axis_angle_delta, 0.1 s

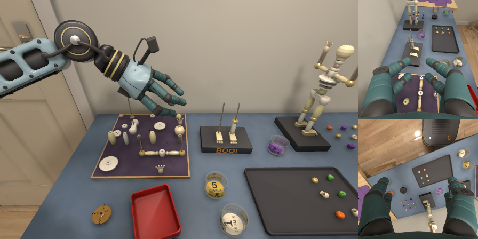R 381 -280 298, 0 0 -100, 0 100 0, 112, tips 19 -66 131, 19 66 131, -19 66 131, -19 -66 131. L 466 160 184, 35 -71 -61, -90 -43 -1, 27, tips 19 22 131, 19 -22 131, -19 -22 131, -19 22 131. Base. Head 20 37. Camera 134 30 402, 75 27 -61, 34 -94 0

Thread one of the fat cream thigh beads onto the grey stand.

right position: 0.0 0.0 0.0; rotation: -0.62 -0.79 0.00 0.1; index: 0.0 0.0 0.0; middle: 0.0 0.0 0.0; ring: 0.0 0.0 0.0
left position: -2.0 6.3 -3.3; rotation: 0.57 0.30 -0.76 6.2; gripper: 2.7; index: 0.0 0.0 0.0; middle: 0.0 0.0 0.0; ring: 0.0 0.0 0.0
base: 0.0 0.0 0.0
